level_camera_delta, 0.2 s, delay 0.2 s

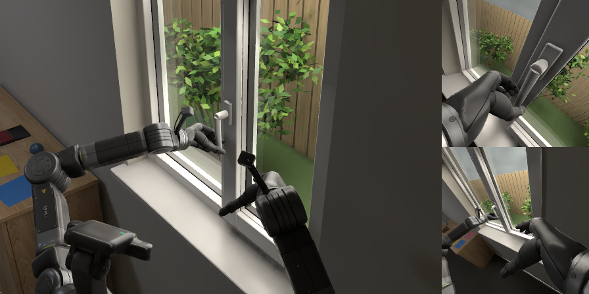R 39 769 994, -58 64 50, 62 -4 78, 96, tips 15 -12 123, 21 106 124, 4 106 125, -13 107 122, -28 104 102. L -9 969 1484, 81 58 6, 8 0 -100, 32, tips 17 -21 125, 21 -68 125, 4 -68 125, -13 -67 122, -27 -70 110. Camera 2286, 0 55 84, 100 1 0

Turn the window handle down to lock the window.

R501500499500500500500 L470478485499500502498t495490496i500495500m500495500r500493500l500494500
